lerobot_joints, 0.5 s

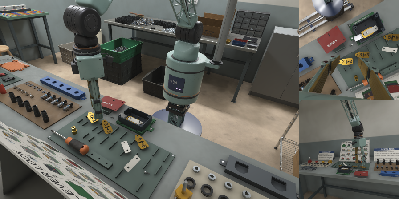R joints 5 39 97 1 44 -149, 826 -70 923, -1 1 -100, 59 81 0, 80. Torso joints 69. Base. Camera 1242 420 1386, -72 -41 -56, -52 85 5
{"j1.pos": 5.2, "j2.pos": 39.3, "j3.pos": 97.2, "j4.pos": 0.7, "j5.pos": 44.0, "j6.pos": -149.5, "grip.pos": 45, "t1.pos": 69.0, "forward.pos": 0.0, "left.pos": 0.0, "turn_left.pos": 0.0}

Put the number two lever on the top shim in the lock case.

{"j1.pos": 6.8, "j2.pos": 40.9, "j3.pos": 95.9, "j4.pos": -0.6, "j5.pos": 42.8, "j6.pos": -161.2, "grip.pos": 45, "t1.pos": 69.0, "forward.pos": 0.0, "left.pos": 0.1, "turn_left.pos": 0.0}
